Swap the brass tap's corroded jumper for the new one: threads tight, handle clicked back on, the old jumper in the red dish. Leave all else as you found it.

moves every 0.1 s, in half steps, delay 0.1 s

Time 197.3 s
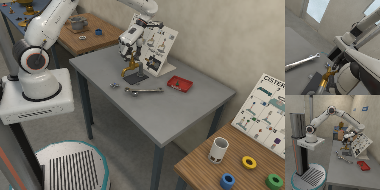C538 R484646518497600499434497425011t524543655i525589657m509562605r486557594l470556585e433543485

R500498496496398498500
R500496496498398498500t500502499
R502496496498400498500
R502496496498398498500t500501500
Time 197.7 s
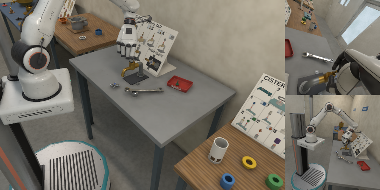C538 R484646517499600497504497400011t524544655i525589657m509562605r486557594l470556585e420535485

R502496496498398498500t500500499i500494500
R502496496500398498500t500500499
R502496498502400498500t500501500i501494500
R500496498502400498500i501494499
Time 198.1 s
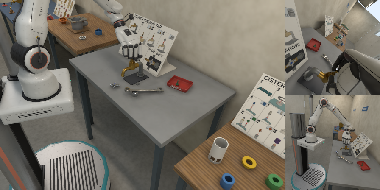C538 R485646517502600497572496431009t524543654i525584657m509562605r486557594l470556585e406524474

R498498500502410498500i501494499
R498498500502430498500t500501500i501495500
R498498498502458498500i500499500
R498498498502482498500t500505498i500497498r500500499l500500499
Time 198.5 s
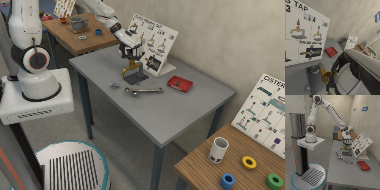C538 R486646517504600499598496483006t525544655i526579658m509562605r486557594l470556585e397518460

R498498498502506498500t501508497i501494496m500500496r500500496l500500496
R498498498502530498500t501510496i502491495l501501496
R498498498500558500500m500500495r500500496l501501496
R498498498500582500500t502511496i502490495m500500496r500500496l501501496
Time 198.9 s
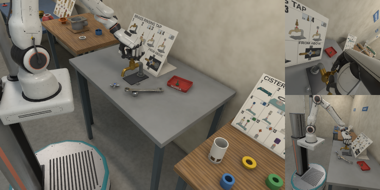C538 R486646517505600500596495472005t524545655i527580657m509562601r486557590l470556581e397518460

R496498498500598500500i501490495m500500496r500500496
R496498498500600500500m500500496r500501496l500501497
R496500500500602502500i501491495m500500496r499501496l500501497
R498500500500602502500t503512495m500500496r499501496l500501497
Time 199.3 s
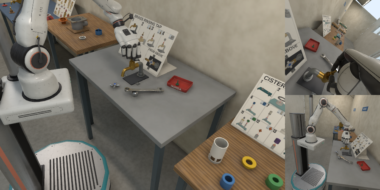C538 R484646516504600498554496416004t522545655i526578657m509562596r486557585l470557576e406524474

R498500500500600502500t504512495m500500496r500501496l500501497
R498500500500600502500i501493496m500501496r500501497
R498502500500602502500
R500502500500602502500m500501498r499502499l500501499
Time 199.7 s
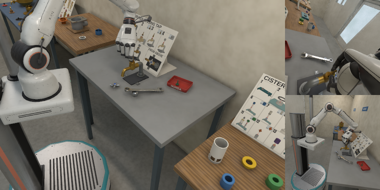C538 R483646517501600496482496402004t522545655i526578656m509563590r486558581l469559573e420535485

R500502500502602502500
R500502500502600502500
R500502500502600502500i501493497r500502499
R500502500502602502500
